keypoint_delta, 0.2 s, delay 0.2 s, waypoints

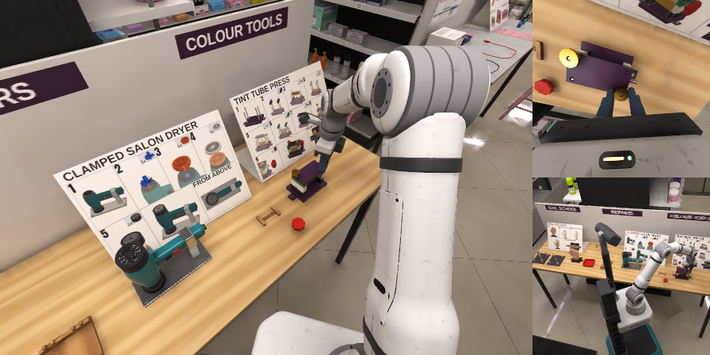R 187 574 584, 1 100 0, 46 -1 89, 25. Base. Camera 669, 0 74 68, 100 0 0

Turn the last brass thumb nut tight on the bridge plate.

R500500499500500513501500491 B500500500
